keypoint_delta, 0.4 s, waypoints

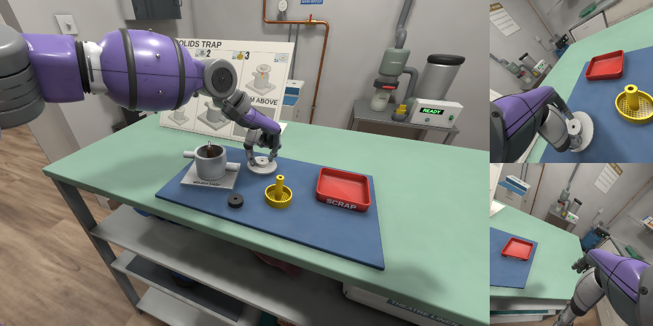R 249 109 97, 0 100 0, 73 0 68, 96, tips 15 -12 123, 21 106 124, 4 106 125, -13 107 122. L 44 290 446, 0 100 0, -92 0 -40, 19, tips 15 -23 124, 15 -69 125, 7 -45 63, -10 -43 55. Head 22 34. Camera 325, 0 56 83, 100 0 0

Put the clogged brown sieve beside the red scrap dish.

L500494500495500498505500502t500504500i500495500m500502510r500502508
